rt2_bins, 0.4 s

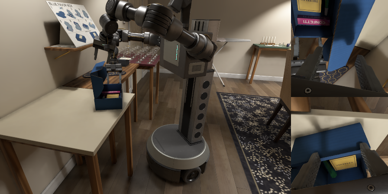R 518 -67 839, 12 44 -89, -97 26 0, 70. L 597 47 1026, 19 -42 -89, 92 -25 31, 57. Base. Camera 709 1022 1242, -33 -84 -43, -93 36 1

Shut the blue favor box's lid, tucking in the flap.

0 128 128 128 128 128 128 92 152 119 120 142 154 131 122 128 128 128
